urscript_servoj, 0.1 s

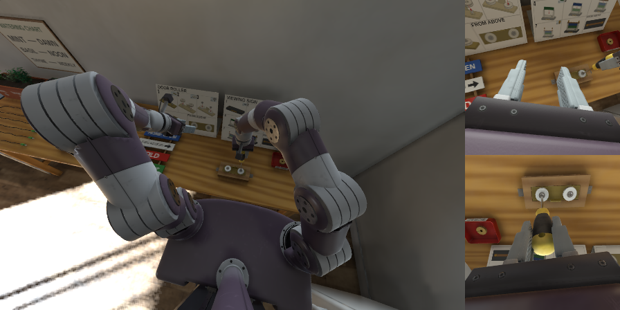R joints -35 29 29 85 -2 37 28, 410 49 223, 2 -1 -100, -14 99 -1, 31. L joints 38 -8 33 117 70 39 60, 411 297 376, 61 -27 -75, -41 -91 -1, 50. Torso joints 783. Base. Camera 7 15 884, 51 10 -86, 20 -98 0
servoj([-0.6046, 0.4993, 0.5092, 1.4824, -0.0303, 0.6400, 0.4882]) # right
rq_move(172) # right
servoj([0.6618, -0.1345, 0.5709, 2.0339, 1.2166, 0.6780, 1.0553]) # left
rq_move(119) # left
set_torso([0.783])
set_base([0.000, 0.000, 0.0000])

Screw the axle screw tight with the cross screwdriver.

servoj([-0.5988, 0.5013, 0.5140, 1.4821, -0.0235, 0.6390, 0.9569]) # right
rq_move(197) # right
servoj([0.6618, -0.1338, 0.5700, 2.0333, 1.2155, 0.6784, 1.0568]) # left
set_base([0.000, 0.000, 0.0002])
